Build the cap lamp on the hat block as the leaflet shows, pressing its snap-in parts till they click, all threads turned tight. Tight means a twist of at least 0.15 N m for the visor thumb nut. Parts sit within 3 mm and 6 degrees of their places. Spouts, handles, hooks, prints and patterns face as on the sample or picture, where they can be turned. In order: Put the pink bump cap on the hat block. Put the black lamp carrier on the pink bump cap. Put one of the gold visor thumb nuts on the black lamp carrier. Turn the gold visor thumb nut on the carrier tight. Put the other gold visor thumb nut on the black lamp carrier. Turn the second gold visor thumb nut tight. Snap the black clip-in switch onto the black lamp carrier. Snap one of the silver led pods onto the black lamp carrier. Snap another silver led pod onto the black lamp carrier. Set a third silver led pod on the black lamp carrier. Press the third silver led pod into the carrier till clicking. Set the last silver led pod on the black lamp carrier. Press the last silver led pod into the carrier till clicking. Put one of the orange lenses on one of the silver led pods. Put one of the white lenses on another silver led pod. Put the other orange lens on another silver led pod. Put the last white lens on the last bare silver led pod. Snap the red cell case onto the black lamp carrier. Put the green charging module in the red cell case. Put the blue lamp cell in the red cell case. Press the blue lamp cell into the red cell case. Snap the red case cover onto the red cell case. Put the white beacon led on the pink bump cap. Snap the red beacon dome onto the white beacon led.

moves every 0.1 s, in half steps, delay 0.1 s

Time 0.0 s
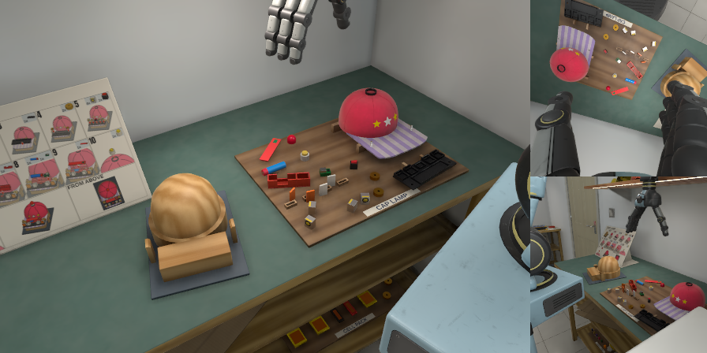C540 R521575451500600500430500429152t500408676i530590678m500590678r470590678e575452363

hold
Rt500498499i500503499m500503499r500503499
Rt500490494i500510495m500510495r500510495
Rt500481487i500520488m500520488r500520488
Rt500476482i500523484m500523484r500523484
Rt500481485i500519487m500519487r500519487
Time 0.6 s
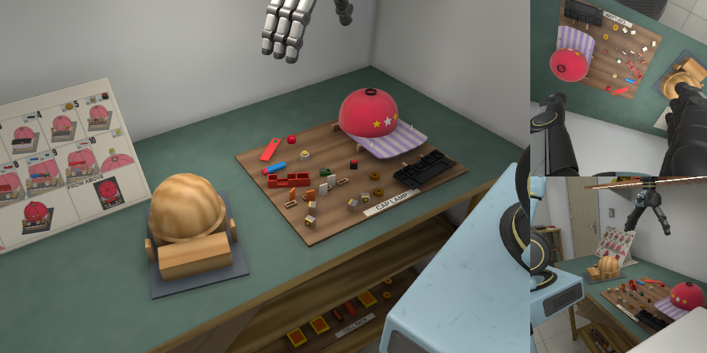C540 R521575451500600499430500429152t500392666i530608668m500608668r470608668e575452363

Rt500488490
hold
hold
R501498499t500501501i500500499m500500499r500500499
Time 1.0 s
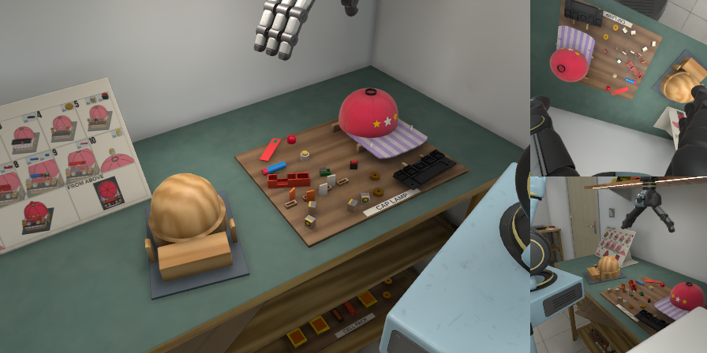C540 R521575451500600499430500429152t500381656i530619661m500619661r470619661e575452363

R506490498t500505505i500495502m500495502r500495502
R513484494t500508507i500492504m500492504r500492504
R532494491497502500500t500511509i500490507m500490507r500490507
R552516489497504500500t500512509i500489508m500489508r500489508
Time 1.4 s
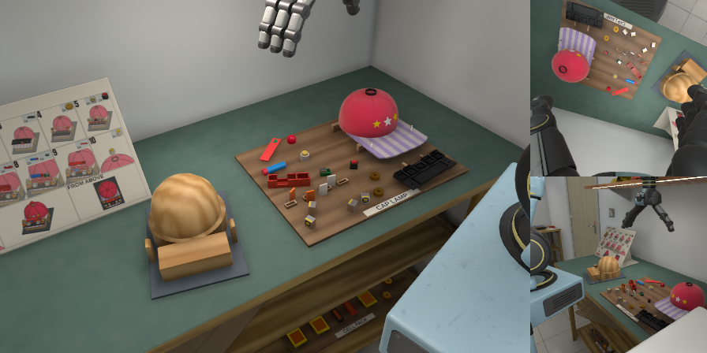C540 R524574449500600499430499429152t500388663i530611664m500611664r470611664e577451361

R571544493500508500500t500511508i500489508m500489508r500489508
R582562499500512500500t500505504i500493505m500493505r500493505
R586578515500516500500t500505503i500495503m500495503r500495503
R584590535500518500500t500507504i500495502m500495502r500495502
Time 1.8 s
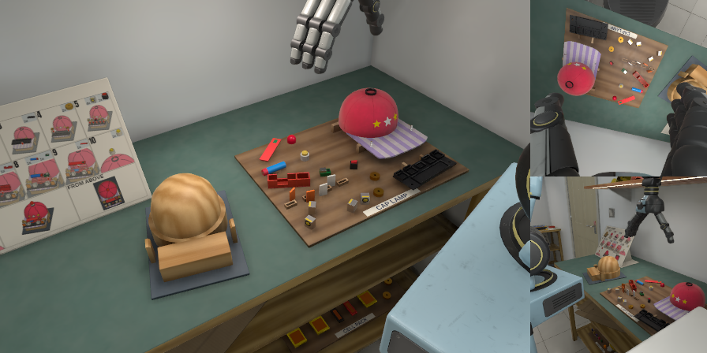C540 R540585450500600498424499435152t500396669i530601672m500601672r470601672e579451362

R575594557501518499500t500502501i500498501m500498501r500498501
R564588575501516499500t500504502i500498501m500498501r500498501
R551582591501516499500t500510505i500495503m500495503r500495503
R544580600501514499500t500516507i500492504m500492504r500492504
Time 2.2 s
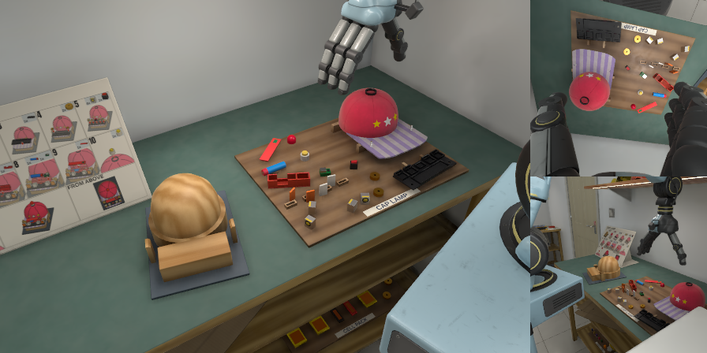C540 R553603463500600498417499444152t500403673i530597674m500597674r470597674e577457380

R536576604501514499500i500493503m500493503r500493503
R528572601503512500500t500491496i500505498m500505498r500505498
R522564588503508500500
R516556569503504500500
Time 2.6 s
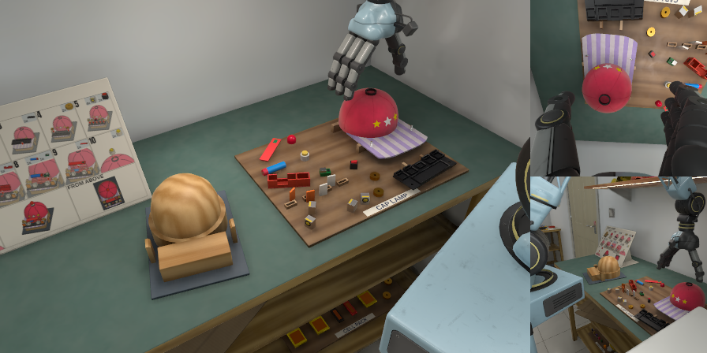C540 R559617481500600498413499451152t500407675i530595675m500595675r470595675e576466397

R507546544503502500500
R502536523
R500518508
R499506501
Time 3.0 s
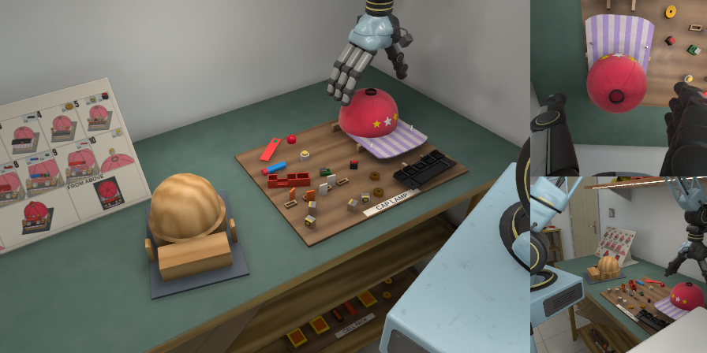C540 R561626489500600498412499452152t500399671i530599674m500599674r470599674e575474410

hold
hold
hold
R500516500
R500536500
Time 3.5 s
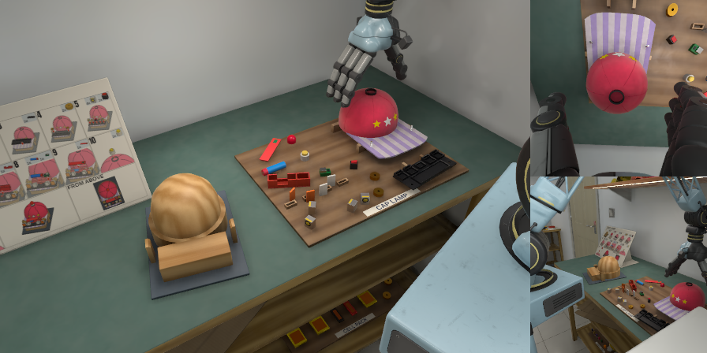C540 R561626489500600499412500452152t500398671i530599673m500599673r470599673e575474410

R503550500
R501552501
R503548500500502500500
R501548501
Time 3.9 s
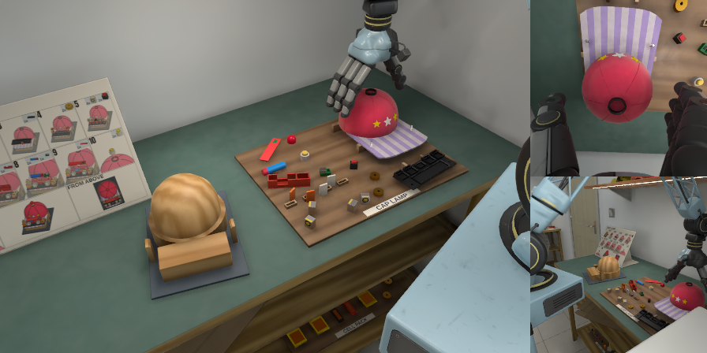C540 R561636489500600499412499453152t500398671i530599673m500599673r470599673e575479416

R501542501
R500538500
R499526499
R499518499
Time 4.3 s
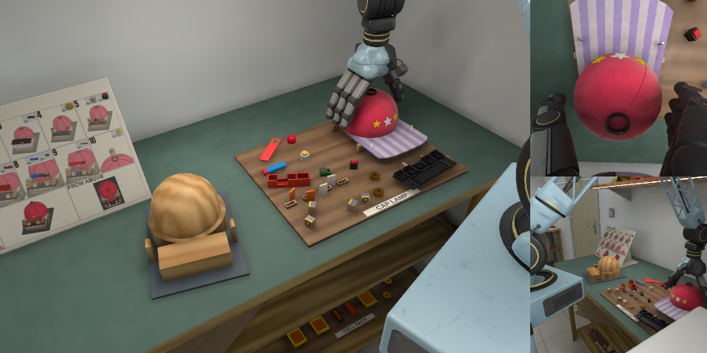C540 R561645489500600499412499453152t500399671i530599673m500599673r470599673e574483420

R500508500
hold
hold
hold
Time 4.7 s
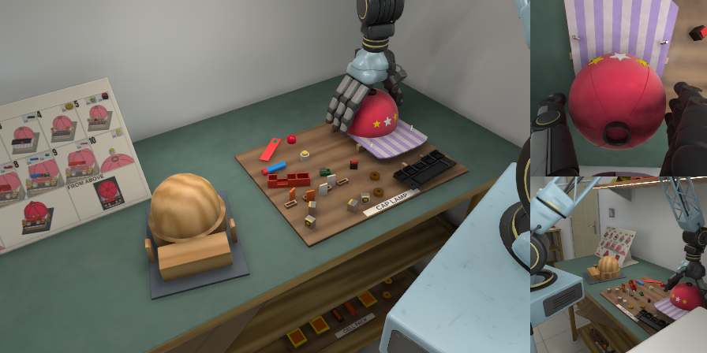C540 R561646489500600499412499453152t500399671i530599673m500599673r470599673e574484421

Rt500507504i500495503m500495503r500495503
Rt500508505i500494504m500494504r500494504
Rt500507504i500493504m500493504r500493504
Rt500506502i500493502m500493502r500493502
Rt500501500i500492501m500492501r500492501
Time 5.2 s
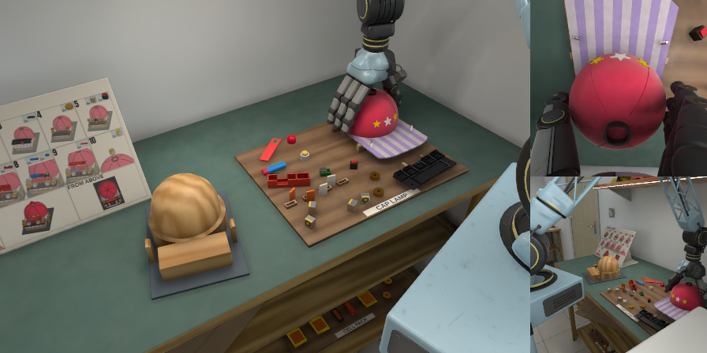C540 R561646489500600499412499453152t500405675i530593677m500593677r470593677e574484421

Rt500498498i500495500m500495500r500495500
Rt500496498i500495500m500495500r500495500
Ri500495500m500495500r500495500
Ri500495500m500495500r500495500
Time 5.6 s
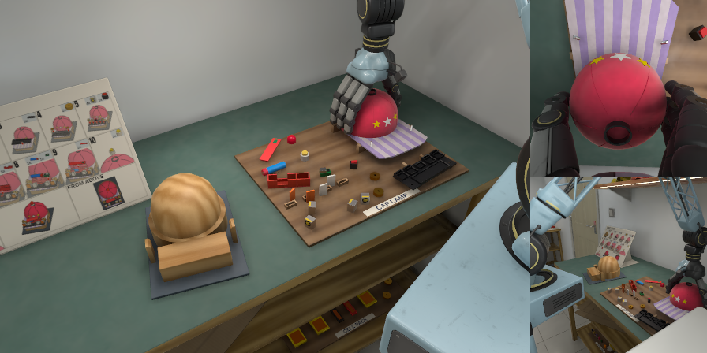C540 R561646489500600499412499453152t500405674i530585678m500585678r470585678e574484421

R500500500i500495500m500495500r500495500
Ri500495500m500499500r500495500
Ri500495500m500501500r500495500
Ri500495500r500495500
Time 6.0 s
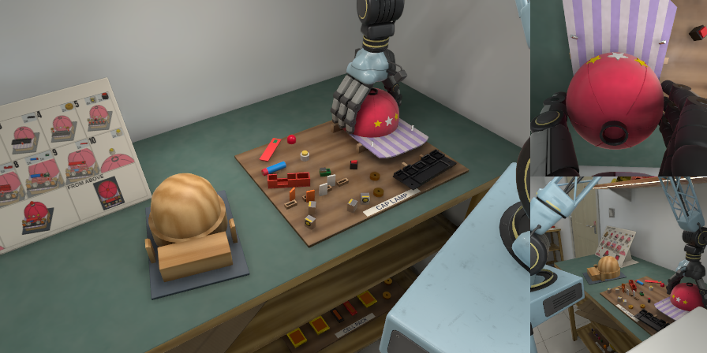C540 R561646489500600499412499453152t500403673i530577678m500581678r470577678e574484421

Ri500495500r500496500
Rt500506503i500501500m500498500r500501500
Rt500513505i500498500m500495501r500498500
Rt500518507i500494501m500493502r500495501
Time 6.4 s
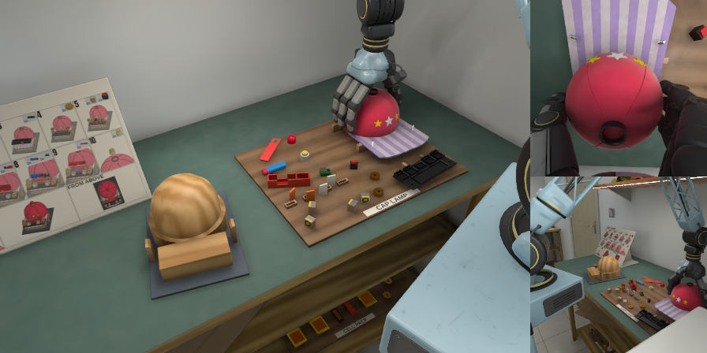C540 R561646489500600499412499453152t500404674i530576678m500581678r470575678e574484421

Rt500518507i500490502m500490503r500490502
R500492500i500489502m500489503r500489502
R500476500t500514505
R489458491i500488502
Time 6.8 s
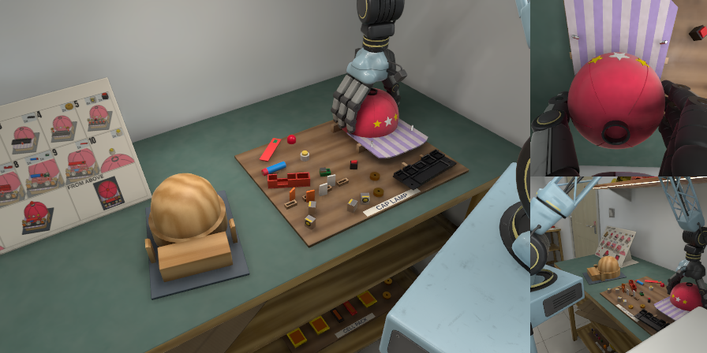C540 R561645489500600499412499453149t500409676i530576678m500581678r470575678e574483420

R473444479
R446442460500502500500
R420448440500504500500
R399458426499506501500e448464439
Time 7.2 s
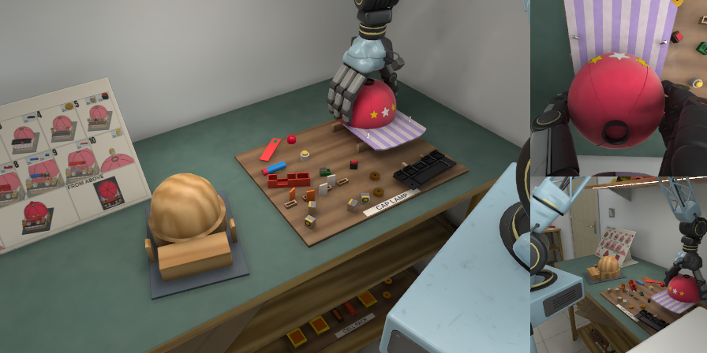C540 R554635484500600499411499454149t500409676i530576678m500581678r470575678e570475410

R391466420497506500500e443468439
R387472418499506499500e445474442
R387476418499508499500e451478445
R387478416500508500500e454482445
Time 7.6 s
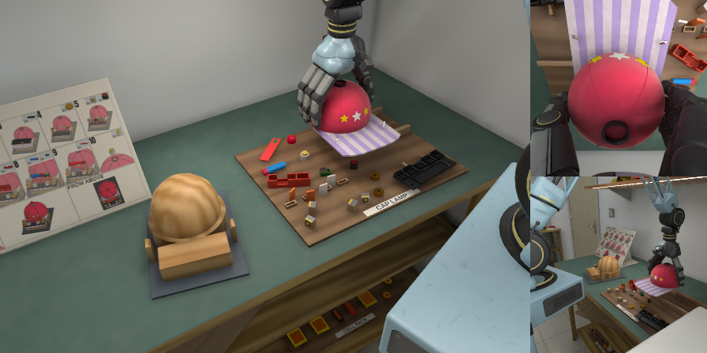C540 R535629470500600499409500458149t500409676i530576678m500581678r470575678e562470400

R387478418499508501500t500513505e455484446
R389478417499506501500
R387476418499506501500
R390478419499506499500
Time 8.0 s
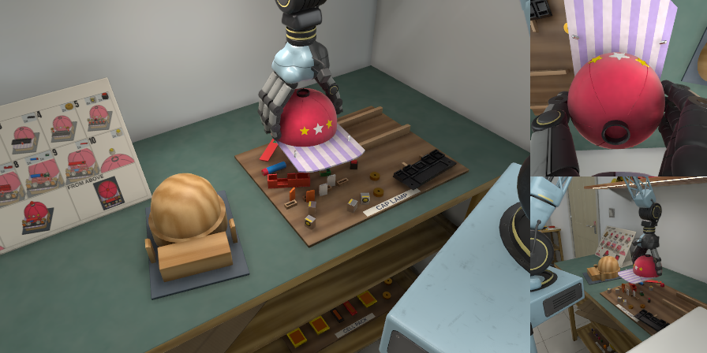C540 R509623451500600499407500463149t500409676i530575678m500581678r470575678e551466386

R391478420499506499500
R399480429499506501500
R414482437499506501500t500512505r500489502
R435488451499504501500
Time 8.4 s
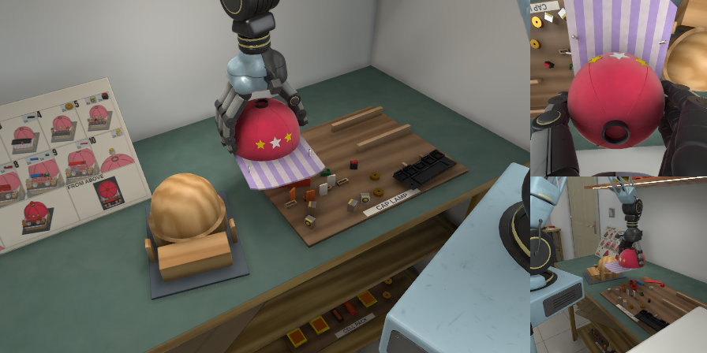C540 R488619435501600499405500468149t500408676i530575678m500581678r470575678e543465378

R452490465
R471494480499502501500
hold
hold
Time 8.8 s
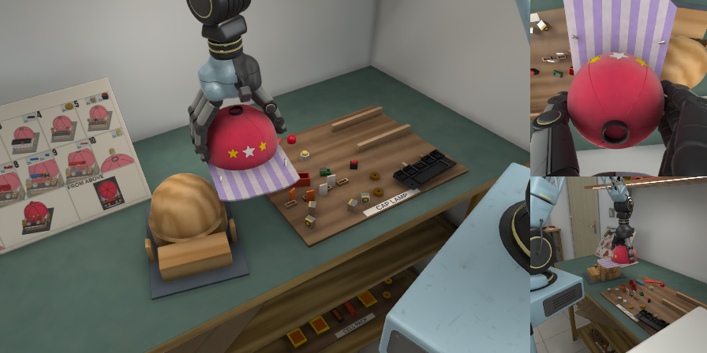C540 R480618428501600499405500469150t500407675i530575678m500581678r470574678e541465376

hold
hold
R489496491
R474492480
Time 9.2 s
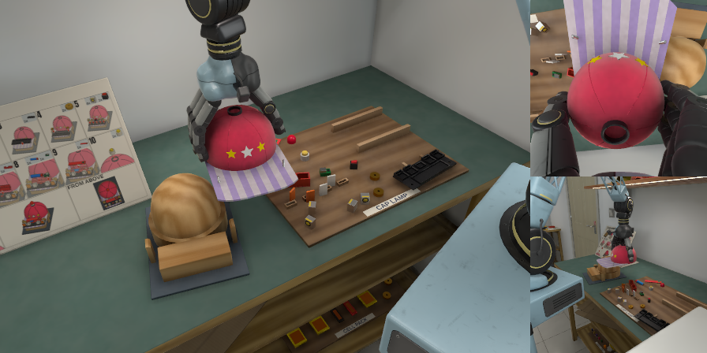C540 R479618428500600499405500470150t500407675i530575678m500581678r470574678e541465376

R454486466
R437484457
R424484447500502500500
R420488443500504500500
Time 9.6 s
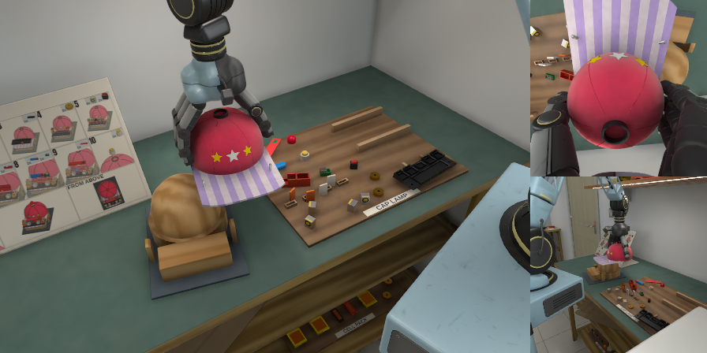C540 R469615421500600499405500470150t500407675i530575678m500581678r470574678e537466372

R417498443500504500500
R422514446500504500500t500512505e449520479
R437542457
R458566471
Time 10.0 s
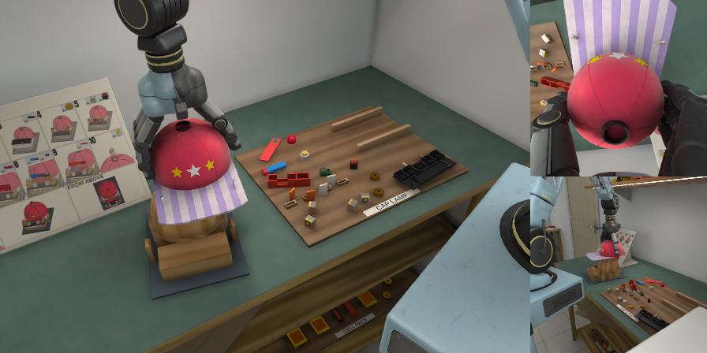C540 R453616410501600499404501473150t500407675i530575678m500580678r470574679e527470368

R481584488
R495590497
R501578499
R501560501
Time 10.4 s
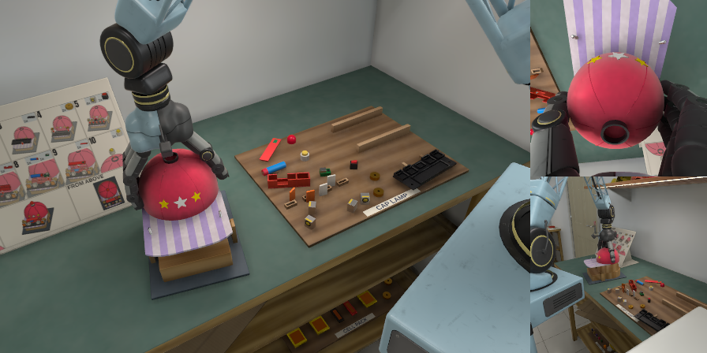C540 R449631407501600499404501473150t500407675i530575678m500580678r470574679e519476371

R501538501
R500526500
R500516500
R500512500
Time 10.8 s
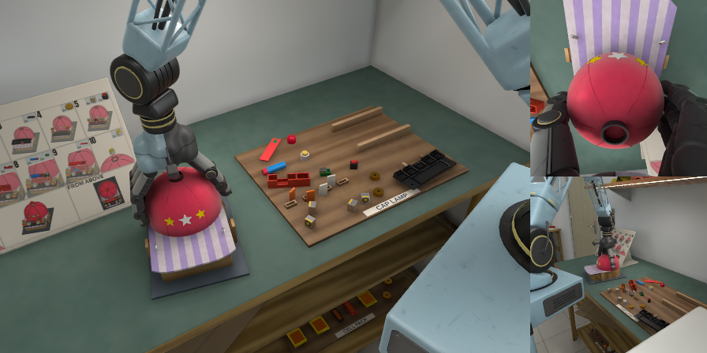C540 R450641407501600499404501473150t500406675i530575678m500580679r470574679e514480374

hold
hold
hold
Rt500510504i500492502m500493502r500493501
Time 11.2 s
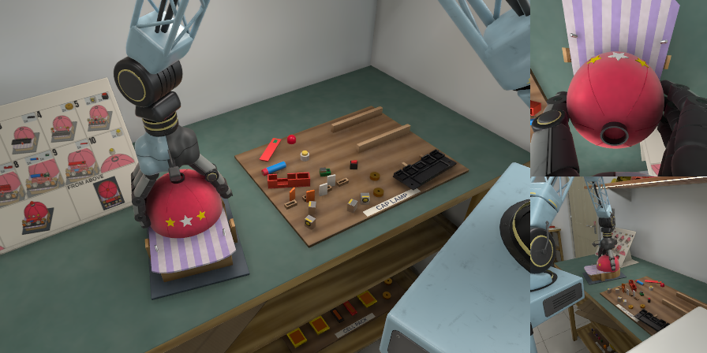C540 R450642407500600498404499473151t500406675i530575678m500580679r470574679e514481375

R499502499t500503502i500497501m500498501r500498501
R499498499t500499500i500501500m500501500r500501500
R499492499
R499476499t500501500i500501500m500501500r500501500
R500460500t500501500i500501500m500501500r500501500
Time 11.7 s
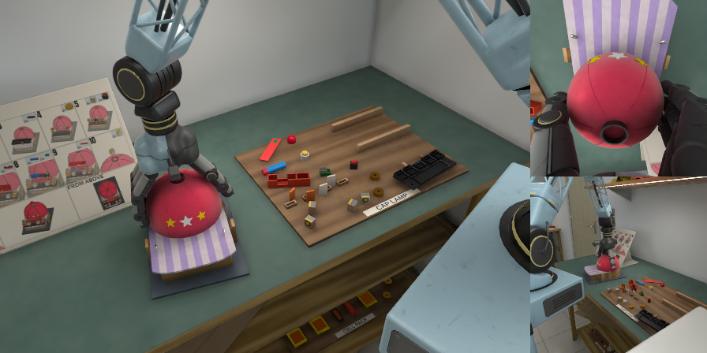C540 R449640407500600499404500473152t500403674i530576678m500582678r470575679e515480374

R507438505501504499500t500498499i500503500m500503500r500503500
R518428514501508499500t500495497i500510500m500509499r500510500
R542432529500520500500t500492495i500516498m500512497r500517498
R565448543499536499500t500490493i500518495m500512495r500518495
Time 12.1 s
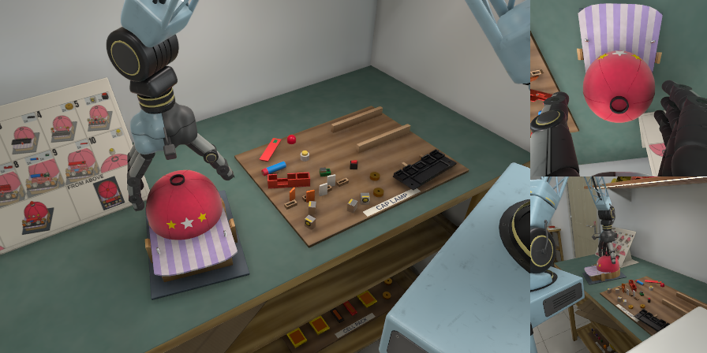C540 R453627409500600500402500479152t500400672i530587678m500591677r470587678e523473370

R582468556499556499500t500493495m500508496r500512495
R585484556499568499500t500497498
R590496556499572499500t500501500
R592502555501572499500t500502501
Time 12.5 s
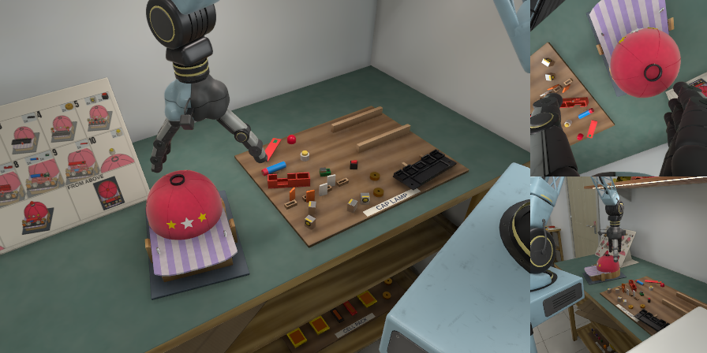C540 R470622421500600499403501523152t500394668i530599674m500598673r470599673e531468370

R595506549501572499500t500502502
R594508545499572499500t500502502e513492499
R597510542499572499500t500503503e513494502
R600514540500572497500t500503502
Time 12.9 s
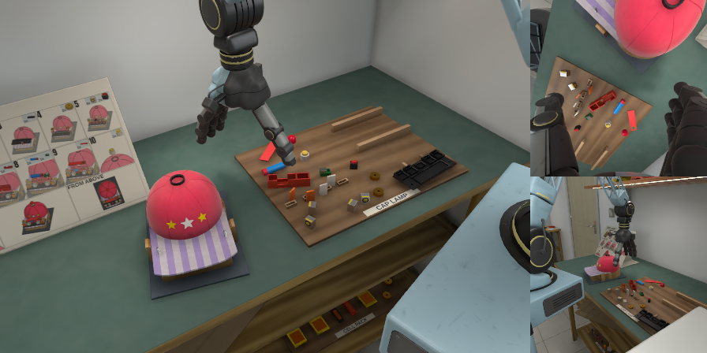C540 R489624431500600498427501568152t500397670i530599673m500599673r470599673e535466371

R603514534501572499500
R604512530500570500500
R606512526500568500500
R608512522499568499500
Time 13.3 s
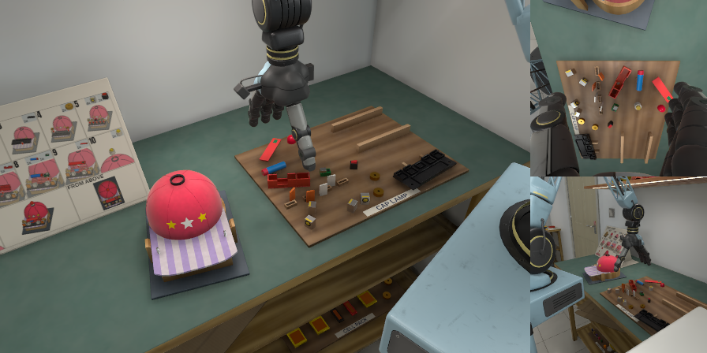C540 R510626437500600498469501595152t500399671i530599673m500599673r470599673e539465373

R608512516500566497500
R610512512500566497500
R611512508499566499500
R614512505500564500500
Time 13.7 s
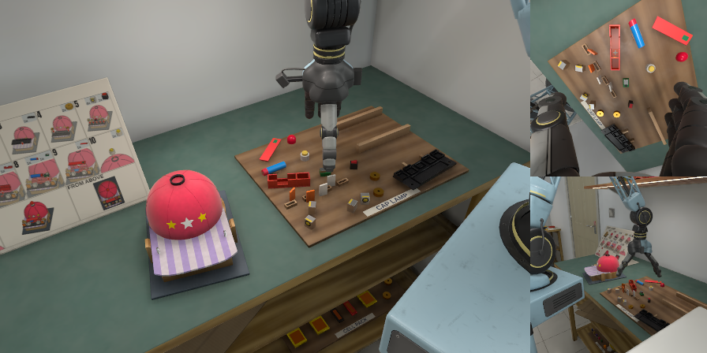C540 R533629440500600498516502599152t500399671i530599673m500599673r470599673e544464376

R615512502499564499500
R615510500500564497500
R615512500500562497500
R618514497499560499500e520504525
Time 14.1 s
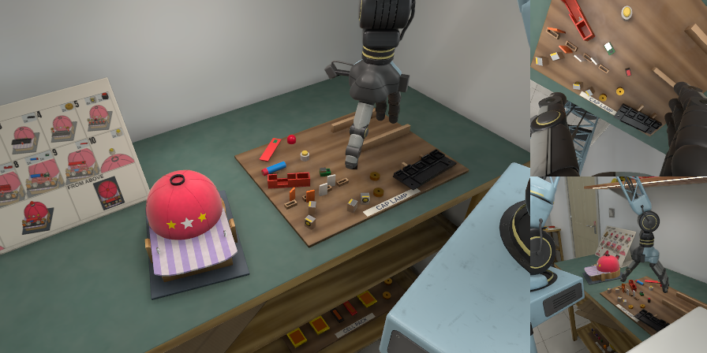C540 R553631441499600498553502585152t500399671i530599673m500599673r470599673e548463379

R619516496499554499500e522506534
R617518493500546497500e528508537
R605522492500532497500e533508543
R588526494501518499500e534512544
